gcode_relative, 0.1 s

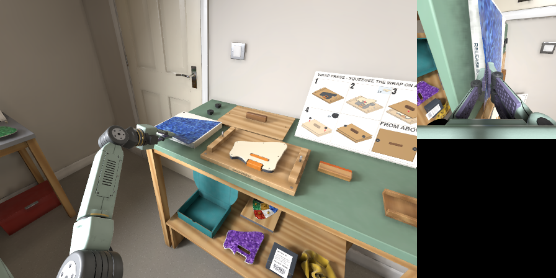R 719 585 45, 93 -2 -38, 38 -1 93, 1. Base. Head 34 31. Camera 231 51 454, 71 48 -52, 56 -83 0

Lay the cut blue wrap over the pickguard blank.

G91 G1 X2.4 Y-0.3 Z12.4 A0.0 B0.0 C0.0 S0.0
